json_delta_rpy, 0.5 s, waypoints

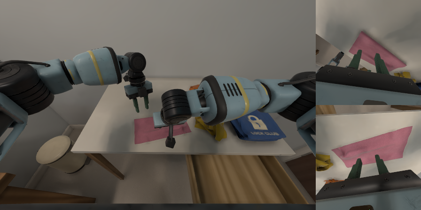R 462 -34 898, 35 6 -94, -17 98 -1, 40. L 545 76 917, -26 -7 -96, 54 -84 -9, 39. Base. Head 0 46. Camera 202 0 1292, 70 0 -72, 0 -100 0

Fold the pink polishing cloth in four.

{"right": {"position": {"x": 1.1, "y": 6.9, "z": -22.9}}, "left": {"position": {"x": 4.3, "y": -85.3, "z": -42.7}, "rotation": {"roll": -6.5, "pitch": 1.0, "yaw": -22.1}}, "base": {"forward": 0.1, "left": -0.2, "turn_left": 0.0}, "head": {"pan": -0.1, "tilt": 0.0}}
